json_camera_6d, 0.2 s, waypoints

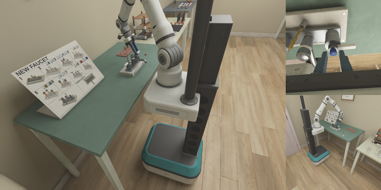R -55 -355 1167, 45 77 45, 38 -62 69, 28. Base. Camera 1457, -8 -76 -64
{"arm": {"position": [-0.055, -0.355, 1.167], "rotation": [-0.807, 0.139, 0.574, 0.381, -0.619, 0.686], "gripper": 0.028}, "base": [0.000, 0.000, 0.000]}

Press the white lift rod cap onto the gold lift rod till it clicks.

{"arm": {"position": [-0.055, -0.358, 1.165], "rotation": [-0.807, 0.138, 0.574, 0.381, -0.620, 0.686], "gripper": 0.028}, "base": [0.000, 0.000, 0.000]}
